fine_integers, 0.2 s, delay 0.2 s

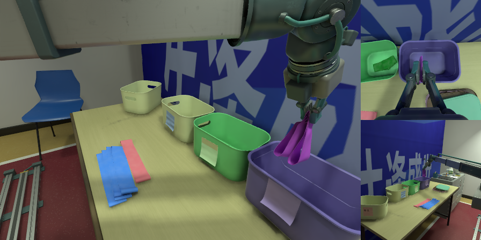R 937 -422 310, 58 -1 -81, -2 -100 0, 4. Camera 511 -552 465, 50 74 -46, 84 -55 2
93730,-42175,31007,29865,-348,9548,417

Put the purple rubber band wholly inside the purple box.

98230,-45617,22054,30792,-427,6025,0
